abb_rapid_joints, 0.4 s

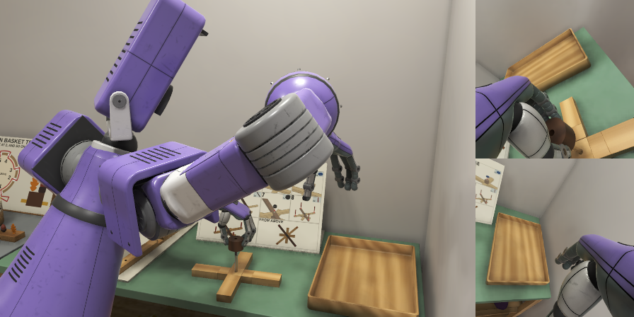R joints 30 118 18 130 99 -63 50, 404 -267 381, 0 0 -100, 100 0 0, 96, tips 15 -12 123, 21 106 124, 4 106 125, -13 107 122. L joints 65 45 -47 120 54 -72 12, 461 88 121, 1 0 -100, -69 72 0, 34, tips 16 -21 124, 21 -69 125, 4 -70 126, -12 -63 122. Torso joints 442. Base. Camera -340 -862 699, 62 74 -26, 76 -65 0
T_ROB_R: MoveAbsJ [30.3,118.5,18.5,130.3,99.5,-62.7,50.2], vmax, fine, tool0;
T_ROB_R: g_MoveTo 96.0;
T_ROB_R: Set_thumb [14.9,-12.0,123.1];
T_ROB_R: Set_index [21.1,105.6,124.2];
T_ROB_R: Set_middle [4.0,106.3,125.3];
T_ROB_R: Set_ring [-12.5,106.7,121.6];
T_ROB_L: MoveAbsJ [65.0,44.5,-47.3,120.4,54.2,-71.9,11.7], vmax, fine, tool0;
T_ROB_L: g_MoveTo 33.6;
T_ROB_L: Set_thumb [15.9,-20.6,124.4];
T_ROB_L: Set_index [21.2,-68.6,125.4];
T_ROB_L: Set_middle [4.0,-69.7,126.0];
T_ROB_L: Set_ring [-12.3,-62.8,121.6];
Set_torso [442.2];
Set_base [0.0,0.0,0.0];

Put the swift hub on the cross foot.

T_ROB_L: MoveAbsJ [64.3,44.6,-47.5,120.0,53.3,-70.8,11.3], vmax, fine, tool0;
T_ROB_L: g_MoveTo 18.2;
T_ROB_L: Set_thumb [16.3,-41.9,119.4];
T_ROB_L: Set_index [20.5,-56.7,122.3];
T_ROB_L: Set_middle [4.6,-60.5,123.0];
Set_base [0.0,-0.1,0.0];
